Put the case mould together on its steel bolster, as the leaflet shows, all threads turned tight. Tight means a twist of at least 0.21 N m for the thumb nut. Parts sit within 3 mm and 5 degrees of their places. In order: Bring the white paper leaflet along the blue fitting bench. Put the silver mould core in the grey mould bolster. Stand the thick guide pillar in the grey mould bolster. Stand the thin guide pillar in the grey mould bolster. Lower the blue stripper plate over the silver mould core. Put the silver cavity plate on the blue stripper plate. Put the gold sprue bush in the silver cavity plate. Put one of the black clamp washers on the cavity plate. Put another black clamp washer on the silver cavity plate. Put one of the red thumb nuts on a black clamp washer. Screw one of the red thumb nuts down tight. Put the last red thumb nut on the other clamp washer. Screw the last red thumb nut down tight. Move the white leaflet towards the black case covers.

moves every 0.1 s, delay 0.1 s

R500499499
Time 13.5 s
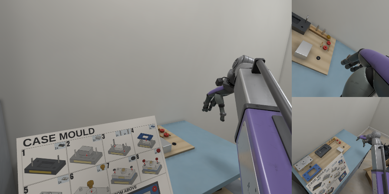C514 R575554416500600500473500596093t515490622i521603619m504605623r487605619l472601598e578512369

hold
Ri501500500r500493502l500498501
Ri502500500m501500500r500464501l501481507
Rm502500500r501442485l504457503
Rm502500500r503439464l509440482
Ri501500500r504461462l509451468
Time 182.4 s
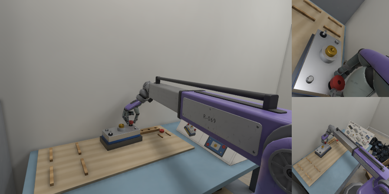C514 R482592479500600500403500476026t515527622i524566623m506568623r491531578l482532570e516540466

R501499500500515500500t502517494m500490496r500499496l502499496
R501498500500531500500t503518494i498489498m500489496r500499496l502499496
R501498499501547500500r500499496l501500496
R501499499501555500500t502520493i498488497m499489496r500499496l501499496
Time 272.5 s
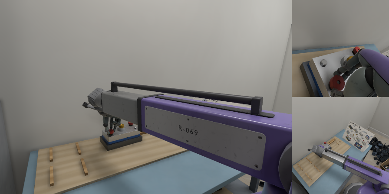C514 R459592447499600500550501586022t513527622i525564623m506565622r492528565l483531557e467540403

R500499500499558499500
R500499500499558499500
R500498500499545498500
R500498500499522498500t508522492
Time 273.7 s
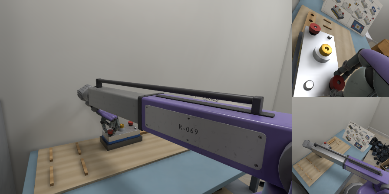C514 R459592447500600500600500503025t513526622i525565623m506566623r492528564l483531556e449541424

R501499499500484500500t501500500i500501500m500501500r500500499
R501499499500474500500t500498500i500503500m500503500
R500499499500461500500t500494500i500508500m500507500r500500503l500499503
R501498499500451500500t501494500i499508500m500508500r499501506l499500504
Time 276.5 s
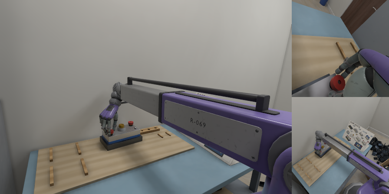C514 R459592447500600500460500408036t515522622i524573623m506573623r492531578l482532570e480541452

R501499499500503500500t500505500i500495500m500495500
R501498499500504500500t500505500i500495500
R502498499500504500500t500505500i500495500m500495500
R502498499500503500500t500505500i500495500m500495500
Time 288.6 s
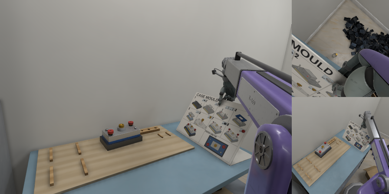C514 R613558480456587478578549540003t515537622i523557621m506554623r492531578l482532570e609505452

Rt500499500m500501500
hold
Ri500498500
Ri500496499
Rm500499500
Ri500496499
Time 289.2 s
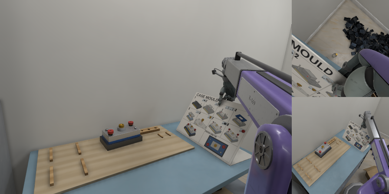C514 R613558480456587478578549540004t515537622i523557622m507554623r492531578l482532570e609505452

Ri500497499
Rt501512496i499497499m499494497r500499498l500500499
Rt502521491i498493498m499489495r500499496l501500497
Rt504527487i497489496m499487493l502499496
Rr500499496l502500496
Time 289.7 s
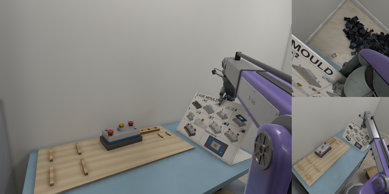C514 R613558480456587478578549540000t515540622i523553621m507553623r492531576l482532568e609505452

Rt503525487i498489495m497486492r500499496l502500496
Rr500499496l501499496
Rr500499496l501499496
R498498498500500499500i498489496r500499496l501499496
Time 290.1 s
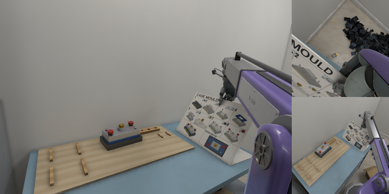C514 R613558480456587478578549540000t515540622i523553620m508552623r492530572l483531563e609505452

R490493494502500496500r500499496
R480487489504500492500r500499496l500500498
R475485485506500489500r500499496l500501498
R474485485506500489500
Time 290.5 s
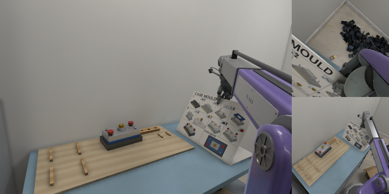C514 R608556477463591481581541541000t516540622i524552620m508552623r492528568l483530559e602503449

R477482487505500490500
R482476490504500492500t503525487i497490496r500500497l500500499
R489464494
R496458497
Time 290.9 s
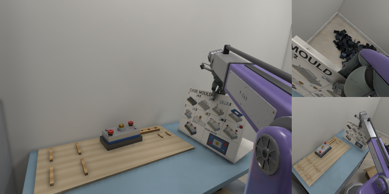C514 R600548473476596488586527544000t516540622i524552620m508552623r492528565l483531557e587499440

R500469498500500500500
hold
hold
hold
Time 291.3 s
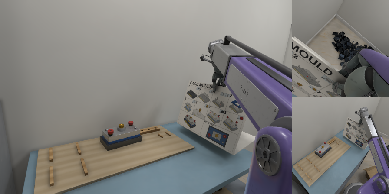C514 R599538473477596488586526544000t516540622i524552620m508552623r492528564l483531556e586489439

hold
hold
R501499499
hold
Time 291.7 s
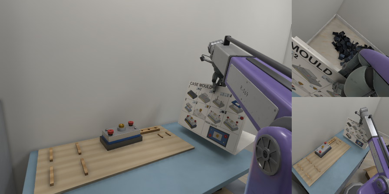C514 R599538473476596488586526544000t516540622i524552620m508552623r492528564l483531556e586489439

hold
hold
B498502500
B491507500
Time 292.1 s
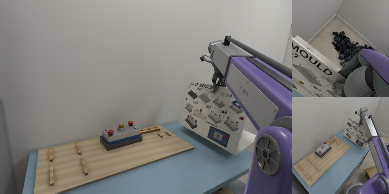C514 R599538473476596488586526544000t516540622i524552620m508552623r492528564l483531556e586489439

B481515500
Rt504525487m496485492r499501498 B471523500
B463530500
B457534500
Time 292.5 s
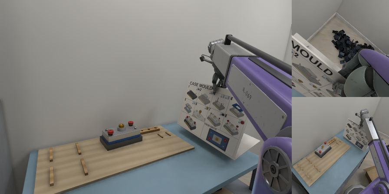C514 R595538461476596488586527544000t516540622i524552620m508552623r492528564l483531556e582489429

B453537500
B451539500
Rm498487492 B451539500
B455536500
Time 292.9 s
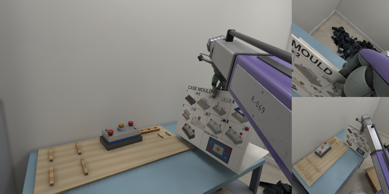C514 R585538437476596488586527544000t516540622i524552620m507551623r492528564l483531556e572489406

B460532500
B468526500
Rm500488493 B476519500
B486511500
